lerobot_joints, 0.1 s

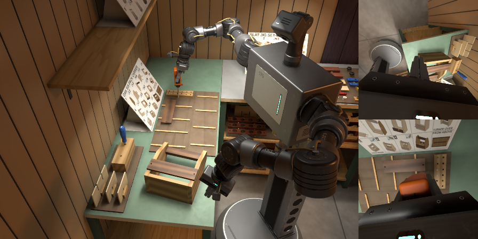R joints 105 111 -109 104 -68 -10 100, 283 -693 215, 29 -10 -95, -32 -95 0, 42. L joints 115 42 -120 122 -53 0 29, 499 223 310, 21 -24 -95, 62 -72 32, 0. Torso joints 908. Base. Camera 822 851 1264, -25 -72 -65, -93 36 -3
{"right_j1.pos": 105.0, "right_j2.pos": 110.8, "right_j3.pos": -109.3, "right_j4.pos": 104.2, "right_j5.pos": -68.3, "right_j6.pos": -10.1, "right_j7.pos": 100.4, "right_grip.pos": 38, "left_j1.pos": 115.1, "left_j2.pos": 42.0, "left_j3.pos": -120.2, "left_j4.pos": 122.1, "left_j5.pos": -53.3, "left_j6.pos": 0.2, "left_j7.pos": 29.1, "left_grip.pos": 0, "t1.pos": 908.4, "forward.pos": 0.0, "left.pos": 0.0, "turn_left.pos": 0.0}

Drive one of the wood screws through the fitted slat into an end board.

{"right_j1.pos": 105.1, "right_j2.pos": 114.6, "right_j3.pos": -108.6, "right_j4.pos": 99.6, "right_j5.pos": -68.0, "right_j6.pos": -8.2, "right_j7.pos": 92.1, "right_grip.pos": 29, "left_j1.pos": 115.0, "left_j2.pos": 42.0, "left_j3.pos": -120.2, "left_j4.pos": 122.0, "left_j5.pos": -53.3, "left_j6.pos": 0.1, "left_j7.pos": 28.9, "left_grip.pos": 5, "t1.pos": 909.1, "forward.pos": -0.1, "left.pos": 0.0, "turn_left.pos": 0.0}
